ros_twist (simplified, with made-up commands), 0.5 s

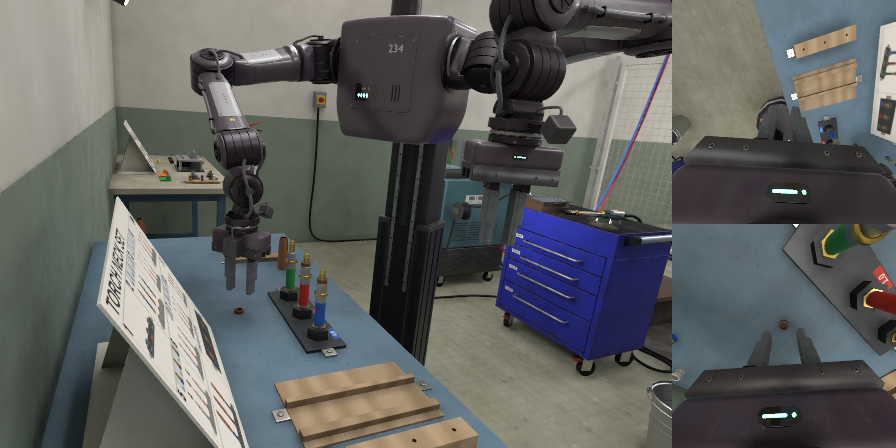R 453 -95 60, 0 0 -100, -29 96 0, 36. L 449 400 286, 0 0 -100, 63 -78 0, 20. Base. Camera 1042 561 434, -79 -57 -25, -60 80 8

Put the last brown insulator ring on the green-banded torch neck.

right_twist: {linear: {x: 0.004, y: -0.001, z: -0.047}, angular: {x: 0.00, y: 0.00, z: 0.00}}
right_gripper: {position: 0.036}
left_twist: {linear: {x: 0.000, y: 0.000, z: 0.000}, angular: {x: 0.00, y: 0.00, z: 0.00}}
left_gripper: {position: 0.020}
cmd_vel: {linear: {x: 0.000, y: 0.000}, angular: {z: 0.000}}
